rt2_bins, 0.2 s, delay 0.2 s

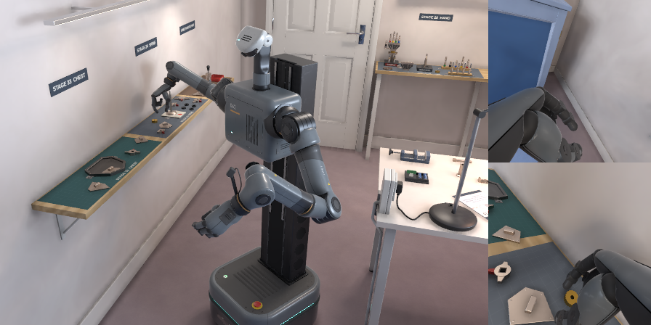R 80 -752 71, 6 22 -97, 91 -42 -4, 18, tips 17 22 124, 26 70 124, 6 44 75, -13 40 67. L 517 284 122, 3 -82 -57, -90 -27 34, 8, tips 16 -29 123, 25 -63 125, 6 -44 75, -13 -40 67. Base. Camera 1107 1227 887, -55 -70 -46, -78 62 1

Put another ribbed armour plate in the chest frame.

0 130 133 124 128 128 128 206 128 128 128 128 128 128 128 128 128 128 128 128 128 128 128 128 128 128 233 128 128 128 128 128 128 128 128 128 128 128 128 128 128 128
